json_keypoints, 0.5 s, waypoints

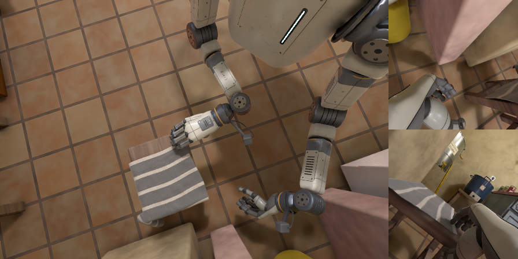R 402 -16 299, 52 -26 -82, 73 -36 58, 50, tips 15 15 124, 21 79 126, 4 79 125, -12 80 122, -27 82 109. L 433 249 242, 13 -82 -57, -58 -52 63, 50, tips 15 -14 125, 21 -80 126, 4 -80 125, -12 -80 122, -27 -82 109. Camera 431 51 977, -12 -10 -99, -60 80 -1
{"right": {"points": [339.6, 14.4, 396.5, 376.1, -4.0, 278.4, 427.2, -28.9, 318.7], "thumb": [15.0, 14.8, 124.4], "index": [21.0, 79.4, 125.6], "middle": [4.1, 79.4, 125.2], "ring": [-12.4, 80.0, 121.7], "little": [-27.2, 82.1, 109.0]}, "left": {"points": [417.7, 346.8, 310.0, 412.5, 230.5, 264.2, 453.2, 267.4, 220.1], "thumb": [15.0, -14.3, 124.5], "index": [21.0, -79.6, 125.6], "middle": [4.1, -79.7, 125.2], "ring": [-12.4, -80.2, 121.6], "little": [-27.2, -82.1, 109.0]}}

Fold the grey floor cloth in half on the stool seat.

{"right": {"points": [339.7, 14.1, 388.9, 376.0, -4.1, 270.6, 427.6, -29.2, 311.2], "thumb": [15.0, 13.8, 124.5], "index": [21.0, 79.6, 125.6], "middle": [4.0, 79.7, 125.2], "ring": [-12.5, 79.8, 121.7]}, "left": {"points": [417.8, 347.0, 310.2, 412.4, 230.6, 264.6, 453.5, 267.8, 220.2], "thumb": [15.2, -14.0, 124.5], "index": [21.0, -79.8, 125.6], "middle": [4.1, -79.6, 125.2], "ring": [-12.5, -80.0, 121.6]}}
